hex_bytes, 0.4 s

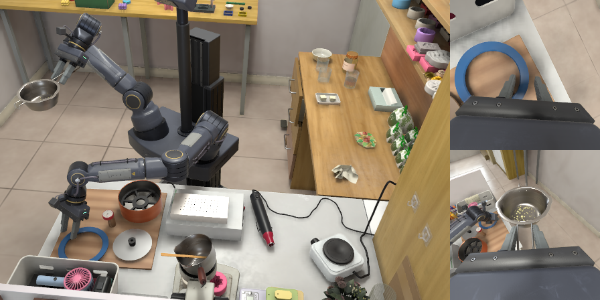R -567 752 1256, -42 61 -67, -85 0 53, 33. L -500 1126 873, -24 91 -35, -82 0 57, 40. Base. Camera 1165, 2 65 76, 100 -3 0

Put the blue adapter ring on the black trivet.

800800800800800800C987CD8018A1800800800A29800800800
